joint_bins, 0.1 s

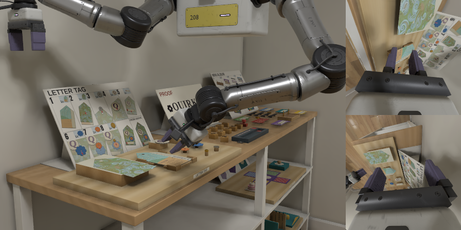R joints 64 -21 49 80 -58 -113 -44, 611 -315 404, 0 0 -100, 0 -100 0, 94. L joints 34 36 -69 95 81 -45 36, 427 67 131, 0 -71 -71, 0 -71 71, 30. Torso joints 753. Base. Camera 1238 627 384, -81 -56 -17, -57 82 0

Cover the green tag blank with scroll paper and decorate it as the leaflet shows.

128 128 128 128 128 128 128 255 128 128 128 128 128 128 128 83 128 141 128 128
